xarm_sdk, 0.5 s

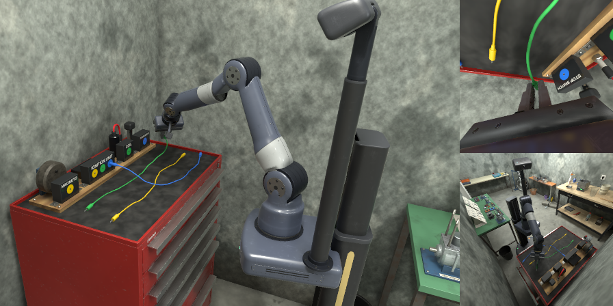R 566 -356 89, 33 -52 -79, 84 54 0, 11. Base. Camera 118 1097 695, 10 -91 -41, -99 -15 8
arm.set_servo_cartesian([565.9, -356.1, 89.0, -179.8, 38.1, 122.9])
arm.set_gripper_position(82)
base.move(0.0, 0.0, 0.0)

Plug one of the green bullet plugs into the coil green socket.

arm.set_servo_cartesian([563.0, -283.6, 99.9, -179.6, 38.0, 143.9])
arm.set_gripper_position(3)
